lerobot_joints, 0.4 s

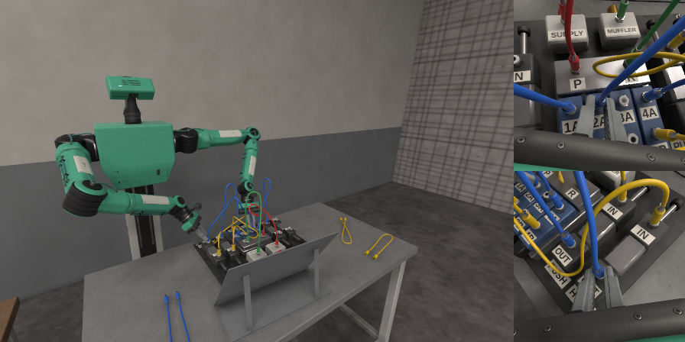R joints 78 -3 -120 107 -156 55 -95, 394 205 82, 37 52 -77, 82 -57 0, 13. L joints 64 92 -111 123 15 -21 62, 424 440 83, 61 -18 -77, -30 -96 -1, 13. Torso joints 789. Base. Camera 1354 -139 706, -80 52 -29, 54 84 1
{"right_j1.pos": 78.0, "right_j2.pos": -3.2, "right_j3.pos": -120.0, "right_j4.pos": 106.9, "right_j5.pos": -155.8, "right_j6.pos": 55.2, "right_j7.pos": -94.7, "right_grip.pos": 12, "left_j1.pos": 64.1, "left_j2.pos": 92.2, "left_j3.pos": -110.7, "left_j4.pos": 122.9, "left_j5.pos": 15.0, "left_j6.pos": -21.1, "left_j7.pos": 62.4, "left_grip.pos": 12, "t1.pos": 789.1, "forward.pos": 0.0, "left.pos": 0.0, "turn_left.pos": 0.0}

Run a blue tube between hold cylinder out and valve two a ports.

{"right_j1.pos": 77.8, "right_j2.pos": -3.6, "right_j3.pos": -120.4, "right_j4.pos": 106.0, "right_j5.pos": -154.8, "right_j6.pos": 54.5, "right_j7.pos": -95.1, "right_grip.pos": 0, "left_j1.pos": 63.7, "left_j2.pos": 91.3, "left_j3.pos": -111.2, "left_j4.pos": 121.7, "left_j5.pos": 14.2, "left_j6.pos": -20.1, "left_j7.pos": 63.3, "left_grip.pos": 0, "t1.pos": 787.4, "forward.pos": 0.0, "left.pos": -0.1, "turn_left.pos": 0.0}
